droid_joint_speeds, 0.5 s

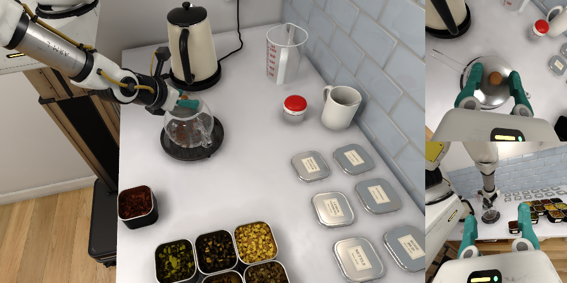R joints 64 54 61 131 -133 -54 -146, 345 -16 377, -9 99 -8, 99 9 7, 72. L joints -21 64 -34 136 -37 16 -21, 194 381 147, -41 61 -68, 83 56 0, 45. Torso joints 905. Camera 697 383 587, -63 7 -78, 20 98 -7

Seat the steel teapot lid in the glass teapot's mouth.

[0.00, 0.00, 0.00, 0.00, 0.00, 0.00, 0.00, 0.00, -0.14, -0.58, 0.03, 0.13, 0.06, 0.47, -0.14, 0.38, 0.000]
